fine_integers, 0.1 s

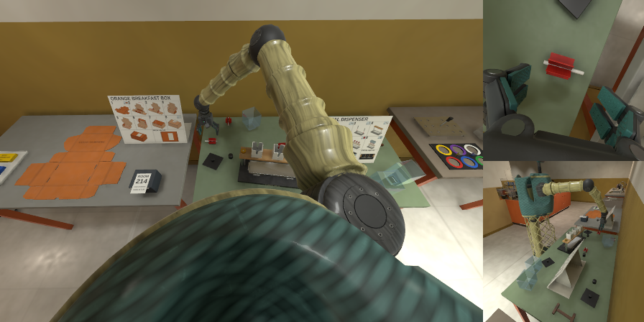R 848 -282 830, -1 0 -100, 58 81 0, 102. Base. Head -34 57. Camera 108 -40 1635, 45 -30 -84, -56 -83 0
84781,-28206,82979,-9550,-29816,15,10245,0,0,0,-5989,9992

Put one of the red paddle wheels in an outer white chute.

84663,-28255,82244,-9546,-29818,16,10245,-3,0,-5,-5971,9989
